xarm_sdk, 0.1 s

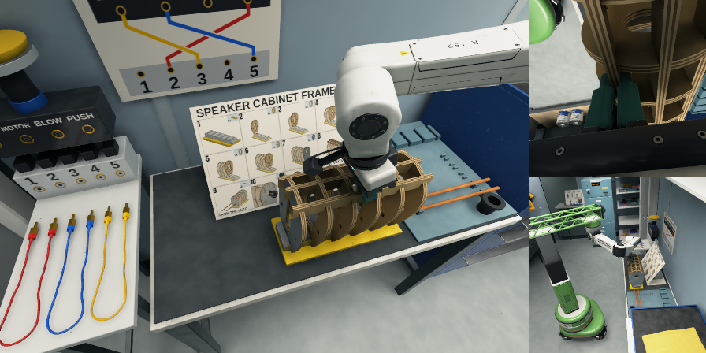R 575 -214 213, -16 -29 -94, 88 -48 0, 8. Base. Head -44 50. Camera 497 142 623, 46 -45 -77, -69 -72 0
arm.set_servo_cartesian([575.4, -214.4, 212.5, 179.9, 19.5, 61.5])
arm.set_gripper_position(73)
base.move(0.0, 0.0, 0.0)
head.move(-44.0, 50.1)

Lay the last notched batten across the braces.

arm.set_servo_cartesian([574.8, -213.7, 202.2, 179.7, 19.4, 61.6])
arm.set_gripper_position(0)
